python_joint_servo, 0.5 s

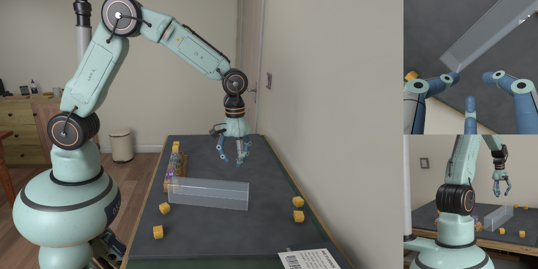R joints 3 19 100 -1 50 -100, 490 -27 158, 5 -2 -100, -14 99 -3, 40, tips 0 -28 147, 24 14 146, -25 14 147. Torso joints 274. Base. Camera 383 -762 529, -1 93 -36, 100 0 -2
arm.servo_j([0.045, 0.332, 1.742, -0.015, 0.873, -1.750])
arm.gripper.move(0.040)
arm.move_thumb(0.000, -0.028, 0.147)
arm.move_index(0.024, 0.014, 0.146)
arm.move_middle(-0.025, 0.014, 0.147)
torso.move(0.274)
base.move(0.000, 0.000, 0.000)

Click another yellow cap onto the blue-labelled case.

arm.servo_j([0.070, 0.619, 1.298, -0.036, 0.980, -1.847])
arm.gripper.move(0.041)
arm.move_thumb(0.000, -0.028, 0.146)
arm.move_middle(-0.024, 0.013, 0.146)
